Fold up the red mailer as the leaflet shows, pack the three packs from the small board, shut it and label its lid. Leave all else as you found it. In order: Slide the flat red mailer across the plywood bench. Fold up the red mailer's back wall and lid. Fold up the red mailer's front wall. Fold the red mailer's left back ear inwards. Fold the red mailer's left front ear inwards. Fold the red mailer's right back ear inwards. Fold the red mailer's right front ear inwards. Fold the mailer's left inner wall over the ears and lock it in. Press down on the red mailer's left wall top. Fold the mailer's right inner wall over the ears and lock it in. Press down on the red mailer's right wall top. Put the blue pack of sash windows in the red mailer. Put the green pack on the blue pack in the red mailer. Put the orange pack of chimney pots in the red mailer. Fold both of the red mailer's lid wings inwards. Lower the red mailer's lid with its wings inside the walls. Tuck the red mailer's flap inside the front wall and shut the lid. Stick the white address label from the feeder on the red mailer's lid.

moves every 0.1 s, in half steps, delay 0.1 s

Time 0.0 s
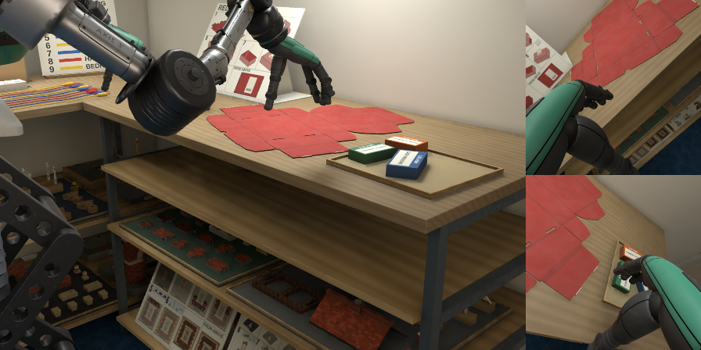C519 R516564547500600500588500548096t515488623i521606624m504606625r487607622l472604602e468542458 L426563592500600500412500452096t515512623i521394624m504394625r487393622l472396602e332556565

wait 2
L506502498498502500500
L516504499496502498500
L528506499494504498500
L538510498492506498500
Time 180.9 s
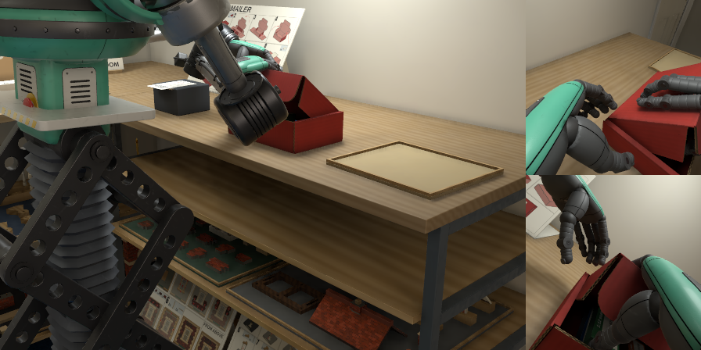C519 R499573608539583540557444560096t515491624i521603625m504603625r488604622l472601604e494555492 L496568629514575435401509489067t515495624i521414625m504411626r487412621l473409609e403537607

L455470442515518481500
Rt499499500l499501499 L476492463
Rl499501499 L495500488500502498500
Rl499502499
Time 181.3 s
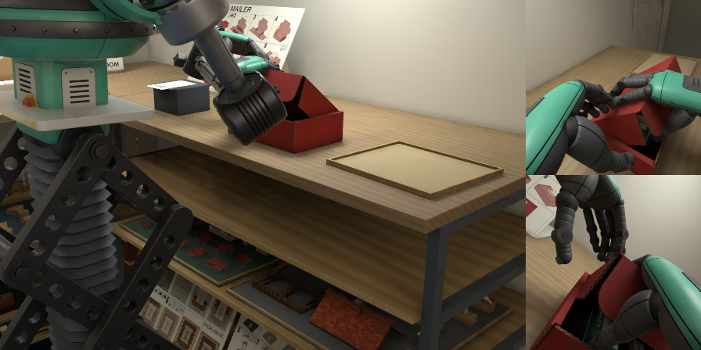C519 R498573607539583540557444560096t515491624i521603625m504603625r488604622l472603603e494555492 L489563620517579442402520500068t515495624i521412625m504412626r487412621l473409609e388540606

Rl500500501 L500502500
Rt499499499
Rt499498499 L500498500
R500500500l500499501
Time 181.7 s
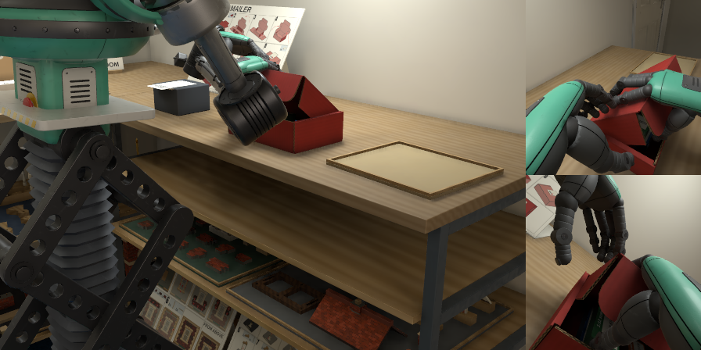C519 R499572608539583540557444560096t515492624i521603625m504603625r488604622l472603603e494555492 L489564620517579441402520500068t515495624i521412625m504412626r487412621l473409609e388541605

hold
Rt500497499 L500500498
L493500486
R500500498t500497499 L481502473500500498500
R498498498 L477512471
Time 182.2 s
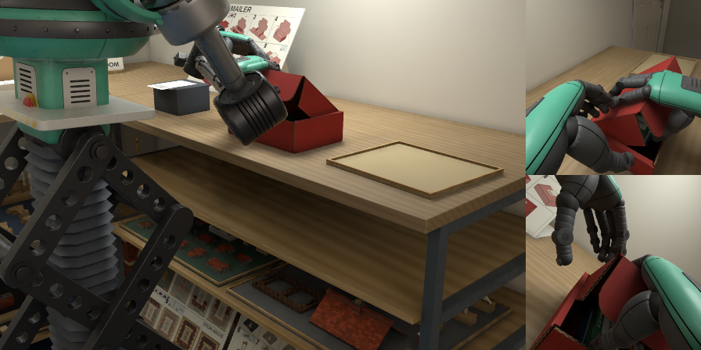C519 R499572608539583540557444560096t515492624i521603625m504603625r488604622l472602604e494555493 L489563619516579441402520500068t515495624i521412625m504412626r487412621l473409609e387541605

R496498496502500498500 L479520475
R494494496506500494500t500499499 L481530477m500502500
R492490496510500493500t501502500 L483538479i500501500m500504500
R490482494510500491500t502504501 L489534483m500507500
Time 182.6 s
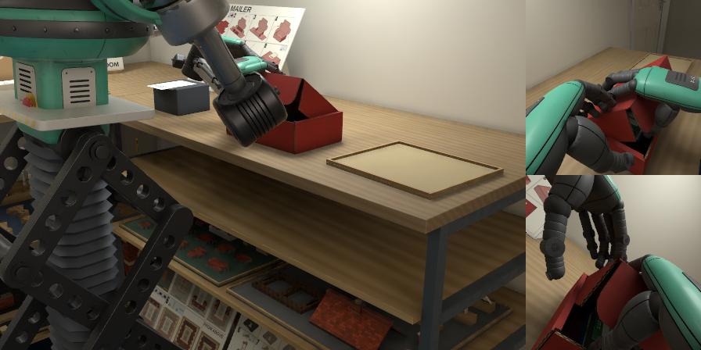C519 R498572607540581542556442559096t514489623i521603625m504603625r488604622l472602603e494556491 L485565615519579442403523499071t515495624i521410625m504407625r487411621l473409609e380543603

R488476491508500492500t503506502 L495522488i500501500m499508500
R487468489506500494500 Lm499508500r500501501
R485466485 Lm499509500
R481464483498500502500t501507502 Lm499510500
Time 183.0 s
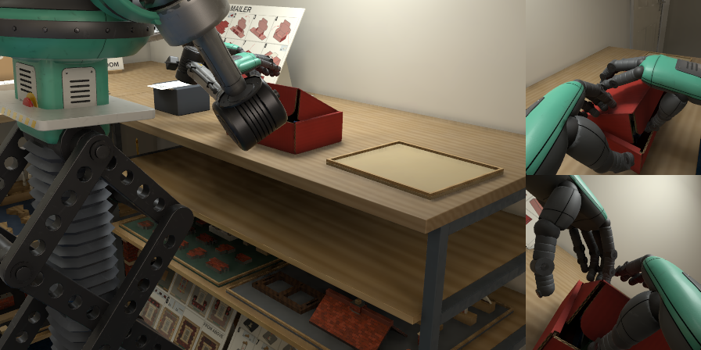C519 R496568605545576547552435555096t515488622i521603625m504603625r488604622l472602603e494557490 L484568613520579442403524499070t515495624i521412625m505407625r488410621l473409609e379544602

R477462481494500508500 L498516494m498510500
R483476485494500508500 Lm499508500r500500501
R490492494t499498500
Rt499496500
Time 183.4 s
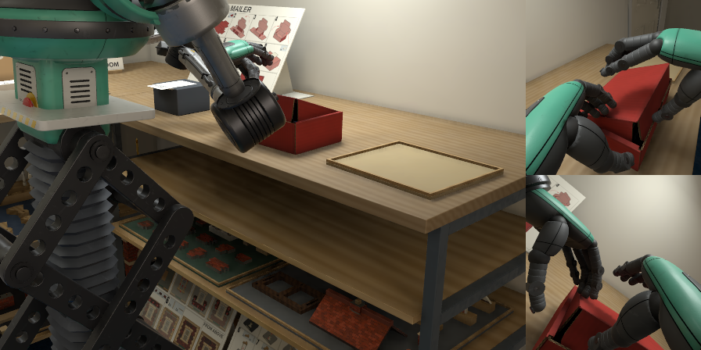C519 R491562601542579545554438557094t517495624i521603625m504603625r488604622l472602603e493557489 L483570612518579441402522499067t515495624i521412625m504414625r488412622l473409609e379544601

R500500500 Lm500504500r500499500
R500498498t499499500 Lm500503500
R507486478 L494508492500498502500m500502500
R516470453t500502500i500499500m500498500r500499500l500501500e526498467 L489514483500496502500r500499499
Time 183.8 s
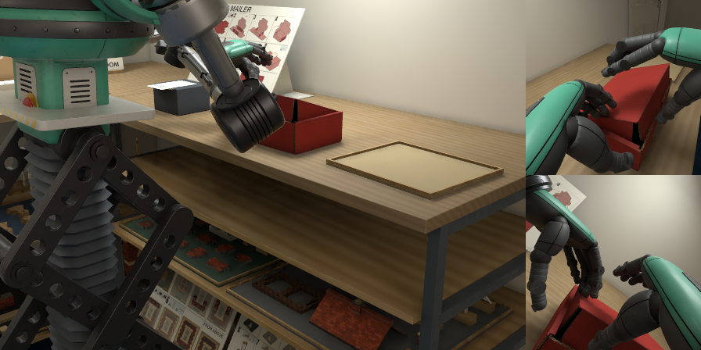C519 R491562601542579545554438557096t515491624i521603625m504603625r488604622l472602603e493557489 L483570612518579441402522499067t515495624i521412625m504414625r488412622l473409609e379544602

R525462437t500503501m500499500r500497500l500498501e534496456 L485518479500496502500m500501500
R529460431t500512502i500495501m500496500r500494500l501495503e535496448 L487518479500496502500
R540466426t500504500i500496500m500496500r500498500l500498501e535494438 L491518486m500500499r499500500
R550472420t500507499i500491500m500491500r500494500l500496502e538490426 L492516492500498500500m500499500
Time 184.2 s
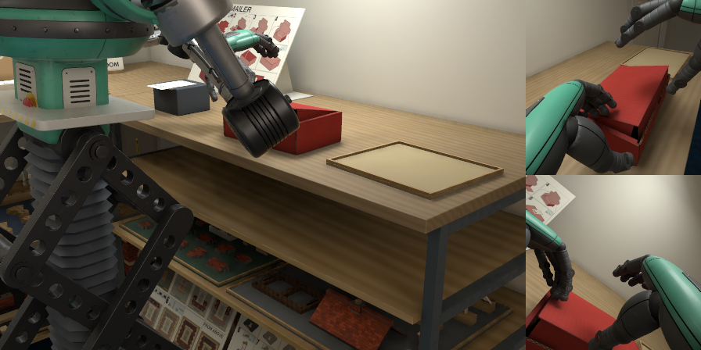C519 R495554589542579545554438557091t515495625i521601625m504602625r488601622l472599605e499557480 L481573609519579442402521496067t515495624i521412625m504415625r488411621l473409609e374545599

R556476419t500507499i500490500m500488500r499490500l500492503e538482416 L494516494
R554476421t499510500i500489500m500488500r499489500e536476416 L494514494m500498500
R537482444t500511500i500489500m500488500r500489500l500491502e525480441 L496508494
R515492477t500505500i500498500m500499500r500494500l500495501e509490476 Lm500499500
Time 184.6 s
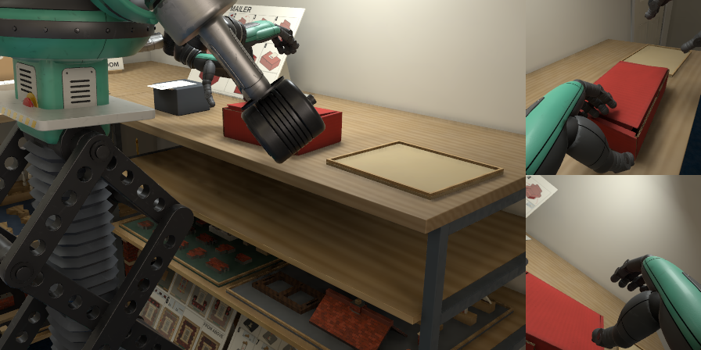C519 R506549572542579545554438557068t515506625i521589626m504589625r487590622l472591608e507553463 L479575608520579443402522495067t515495624i521412625m504413625r487411621l473409609e372545598

Rt501516499i500494500m500497500r500494500l500494500
Rt500501500i500497500m500497500r500498500 Lr501502501
R500502500t500505500i500496500m500496500r500497500
Rt499495500m500497500
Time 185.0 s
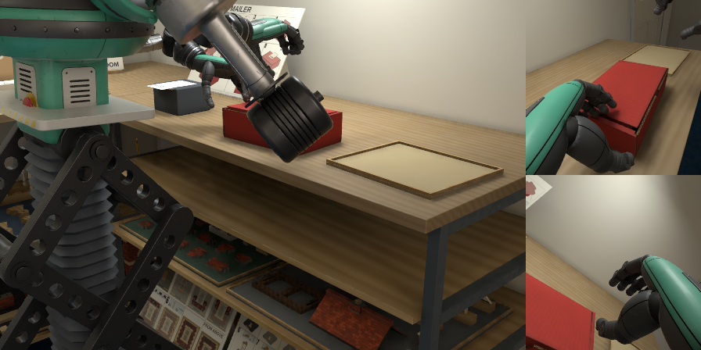C519 R508548569542579545554438557049t516518624i521581626m504583625r487583622l473583609e509552459 L479576607520579443402522495068t515495624i521412625m504412625r487410621l473409609e372545598

Rm500499500 L500506498
Rt500497500 L500512496
L500520492r500502501
L498526490
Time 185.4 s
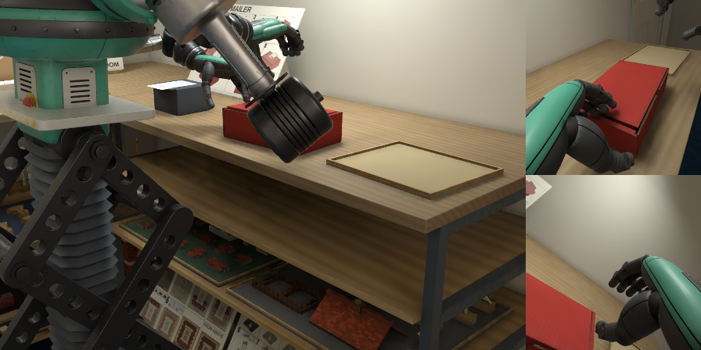C519 R508548569542579545554438557052t515514625i521580626m504581625r487581622l473583609e509552459 L479576607521579443403522495068t515495624i521412625m504412625r488410621l473409609e372545598

L498528490r498503501
hold
hold
R504502502498500500500 L494486502m500500501r497505502
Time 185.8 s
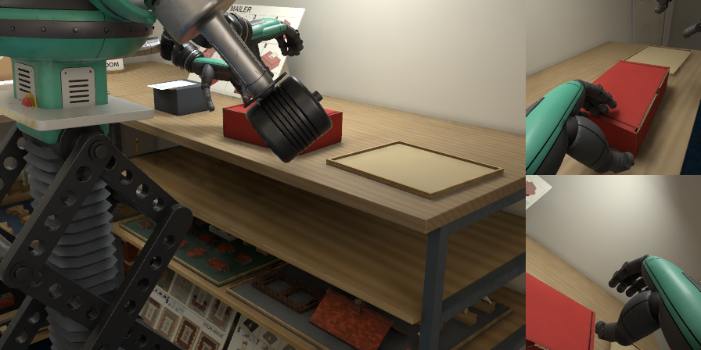C519 R508548569542579545554438557052t515514625i521580626m504581625r487581622l473583609e509552459 L479577607523579444403525495068t515495624i521412625m504412625r490409621l473409609e371546597

R510502502496496502500t500502500i500498500m500497500r500497500l500497500 L483450515498500508500r497505501l500501500
R524504501488482507500t500506500i500497500m500498500 L471438529504492502500t500495500i500503500m500501500r499501500
R536508498477468513500t500502500m500498500l500496500 L454452534510486496500t500488500i500507500m500503499r500501499l500503500
R546510496471458517500t500502500m500499500r500496500l500497500 L444474535516480491500t500499500i500502500r500502500
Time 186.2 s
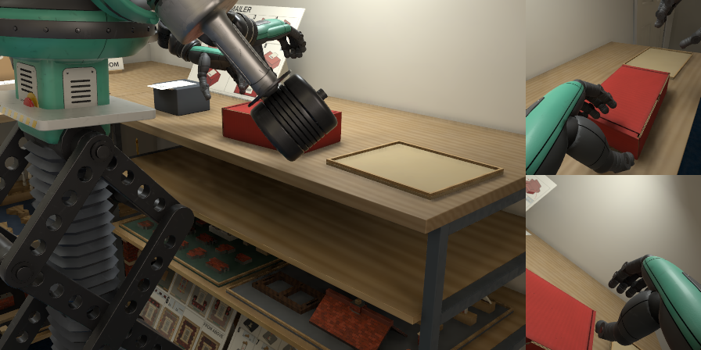C519 R510549570538582543552442563048t515515625i521579626m504579625r487579622l473581609e511550458 L476570610523580445403523493067t515494624i521412625m504412626r487413622l473410609e367543599

R554512497467452518500t501511498i500493499m500496499r500494500l500494500 L440484537521476489500t500495500i500504500m500503500r500504500l500503500
R560512497465448522500t500502500i500497500m500498500r500498500l500496500 L438490539521476489500t500502500i500501500m500503500
R562512499465448522500t500504500i500495500m500495500r500494500l500494500 L438492539519476489500t500499500i500503500r500502500l500503500
R564510499465448522500t499502500i500496500 L440492539519474489500t500499500m500501500r500503500e441494445
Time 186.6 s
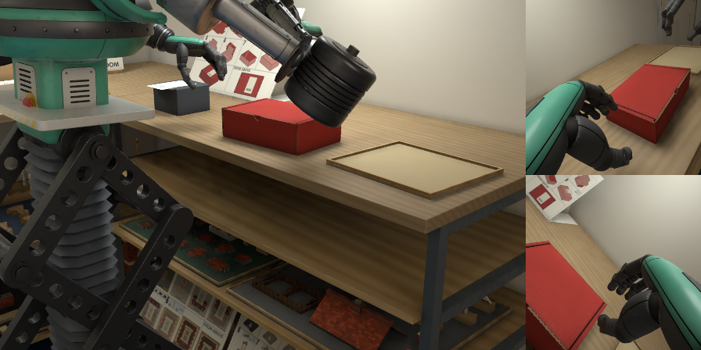C519 R520552569514594531533466588036t516523624i521573625m504576625r487574622l473575609e523535451 L464565619537585462407532481056t515487625i521418625m504416625r487415622l473414609e351537593

R560510501465450522500t500503500i500494500m500495500r500494500l500495500 L440492539521474489500t500491499i500505500m500502500r500504500l500503500e449504437
R554508503469452520500t500503500i500495500m500495500r500496500 L438494539523474487500t500498500i500502500m500504500e460514428
R546510502473458517500t500503500i500496500m500495500r500496500l500497500 L434496541525472487500t500492499i500506500r500505500l500504500
R536508502479466513500t500503500m500495500 L428502546527466485500t499500500i500502500m500501500r500502500
